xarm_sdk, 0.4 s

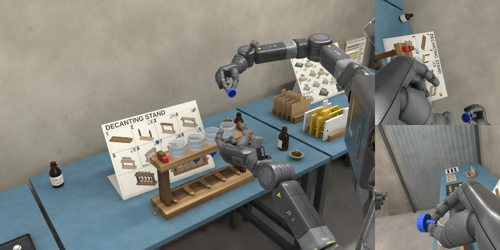R 467 -223 395, -21 83 -53, 87 40 29, 0, tips 15 38 123, 16 56 125, 7 45 63, -10 42 56, -22 42 51. L 430 76 387, 13 -96 23, -95 -5 32, 30, tips 15 -16 124, 15 -78 126, 7 -44 74, -10 -40 66, -22 -39 59. Base. Camera 339 1061 910, 20 -87 -45, -98 -20 -4
right.set_servo_cartesian([466.7, -222.7, 394.8, 151.1, -53.1, 138.7])
right.set_gripper_position(0)
right.move_thumb(15.4, 37.9, 123.4)
right.move_index(16.2, 55.6, 125.0)
right.move_middle(6.6, 44.9, 62.8)
right.move_ring(-9.9, 42.0, 56.0)
right.move_little(-21.9, 41.9, 50.6)
left.set_servo_cartesian([429.9, 76.1, 387.5, 54.1, -67.0, 41.2])
left.set_gripper_position(270)
left.move_thumb(15.1, -15.5, 124.4)
left.move_index(14.8, -78.2, 125.7)
left.move_middle(6.6, -43.8, 73.9)
left.move_ring(-9.7, -40.3, 66.2)
left.move_little(-21.5, -38.7, 59.5)
base.move(0.0, 0.0, 0.0)

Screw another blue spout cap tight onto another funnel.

right.set_servo_cartesian([458.7, -173.4, 399.8, 147.7, -70.1, 135.8])
right.move_thumb(16.2, 47.0, 120.3)
right.move_index(18.0, 46.7, 121.4)
right.move_middle(6.5, 44.9, 62.9)
right.move_ring(-10.4, 41.5, 56.7)
right.move_little(-21.3, 41.5, 50.8)
left.set_servo_cartesian([428.2, 47.5, 395.4, 39.2, -54.9, 57.0])
left.move_thumb(15.2, -15.3, 124.4)
left.move_index(15.6, -78.6, 125.7)
left.move_middle(6.6, -43.8, 74.0)
left.move_ring(-9.8, -40.3, 66.0)
left.move_little(-21.1, -39.2, 59.1)
